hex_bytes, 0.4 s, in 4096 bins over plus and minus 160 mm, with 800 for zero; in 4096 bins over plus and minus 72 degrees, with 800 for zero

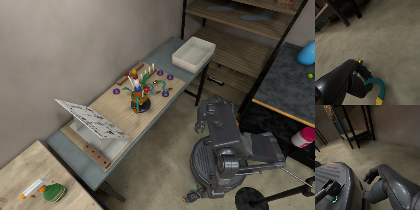R 374 1616 823, 11 63 -77, -99 6 -8, 23, tips 15 28 125, 24 65 125, 6 65 125, -10 41 66, -21 39 59. L 239 1849 265, 11 99 12, 95 -14 29, 6, tips 14 -33 123, 25 -53 125, 6 -56 124, -10 -41 57, -21 -40 52. Base. Camera 1876, -4 80 59, 100 4 0

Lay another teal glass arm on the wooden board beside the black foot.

800800800800800800C3C80080080080080080080080080080080080080080080083485D52F800800800FFF8057F08018008008008008008007F97E17F27F87EA7EC800800800
